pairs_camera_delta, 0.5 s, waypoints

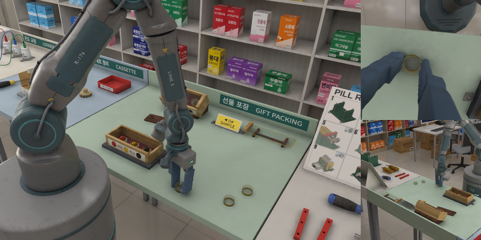R -12 205 1029, -2 85 52, -69 -39 61, 32. Base. Camera 1574, 2 -85 -52

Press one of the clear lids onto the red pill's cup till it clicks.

position x=-13 y=-45 z=-9 rotation rx=+0.0 ry=+0.9 rz=+0.5 grip=-7 | base forward=+0 left=+0 turn_left=+0.0
